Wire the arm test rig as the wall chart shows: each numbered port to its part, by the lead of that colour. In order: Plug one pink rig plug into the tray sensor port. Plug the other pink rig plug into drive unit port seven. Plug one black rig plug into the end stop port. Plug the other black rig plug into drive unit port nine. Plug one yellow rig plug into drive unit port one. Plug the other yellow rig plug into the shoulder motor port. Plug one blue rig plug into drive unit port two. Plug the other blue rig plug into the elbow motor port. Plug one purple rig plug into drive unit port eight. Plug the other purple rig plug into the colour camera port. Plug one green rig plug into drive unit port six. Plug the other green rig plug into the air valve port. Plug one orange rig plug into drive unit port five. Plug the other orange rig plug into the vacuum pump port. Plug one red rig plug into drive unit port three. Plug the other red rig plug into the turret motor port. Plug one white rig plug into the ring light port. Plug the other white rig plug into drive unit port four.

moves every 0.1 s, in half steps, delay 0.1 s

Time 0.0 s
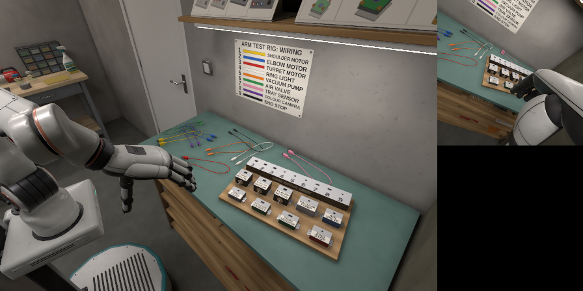C537 R450607347499600499585501552136t521485675i530648677m506649678r482650673l460647646e334531373

hold
Ri499500500m500498500
Ri497500500m500473498r500485502l500497502
Ri494500500m501437479r501441491l502469509
Ri493500499m502423446r502416458l509424494
Rm503445439r503429424l511414454
Rm502477457r501468434l507445436
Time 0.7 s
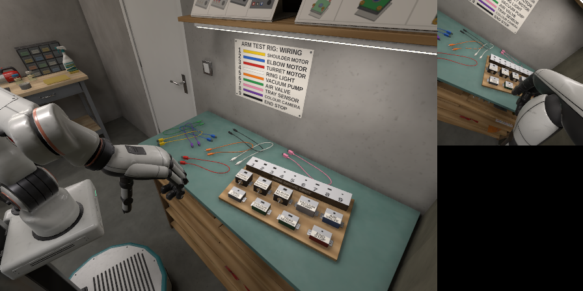C537 R450607347499600499585501552103t521484675i523646677m507573640r484573647l466588650e334531373

Rr501494465l501486451
Rm500498491l499502478
Ri499501500m500500493r501500498l501501492
Rt500506501i500496500l501500495
Rt500511501i500490500l501500498
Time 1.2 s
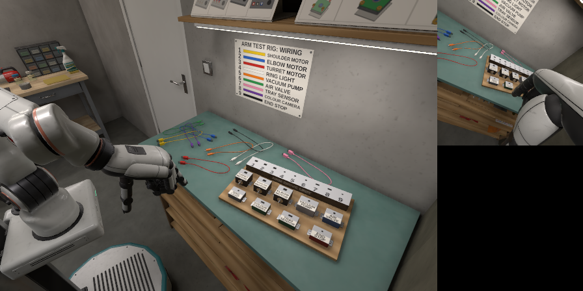C537 R450607347499600499585501552097t521484675i521644678m509562606r486556595l469555586e334531373

Rt500513501i500488500
Rt500513500i500489500
Rt500512500i500488500
Rt500512500i500488500
Rt500513500i500489500
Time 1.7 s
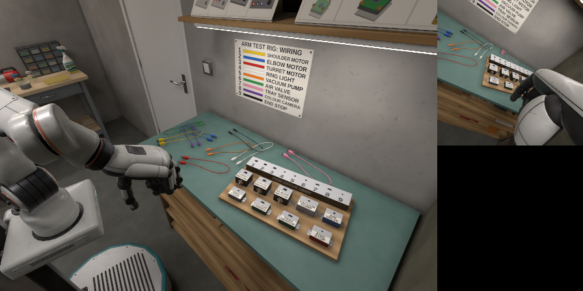C537 R450607347499600499585501552067t522505676i522624678m509562605r486557594l470555585e334531373

Rt500512500i500488495
Rt500510499i500488488
Rt500509494i501488481
Rt500510487i502489484
Rt501509485i502490491
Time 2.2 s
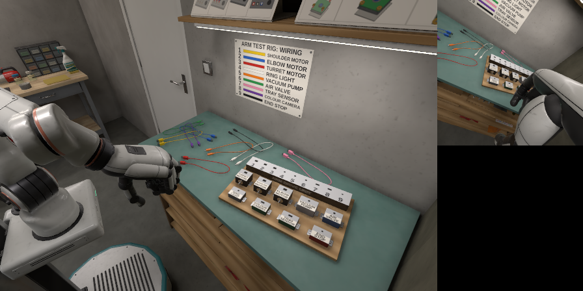C537 R450607347499600499585501552038t522523673i522603662m509562605r486557594l470555585e334531373

Rt500503491i502490497
Rt501505490i501494499
Rt501510493i500495500
Rt502511495i500495500
Rt501509498
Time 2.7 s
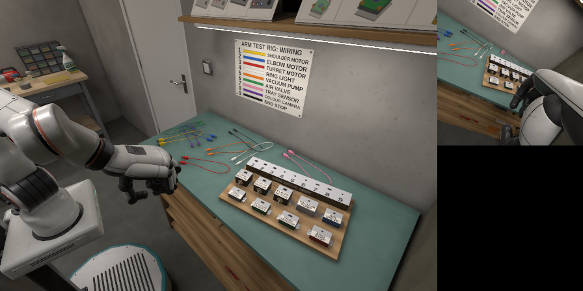C537 R450607347499600499585501552020t523535655i524592657m509562605r486557594l470555585e334531373

Rt501504500
hold
Rt500501500
Rt500503500
Rt500501500
Rt501503498i501495498m500500499r500501498l501500499
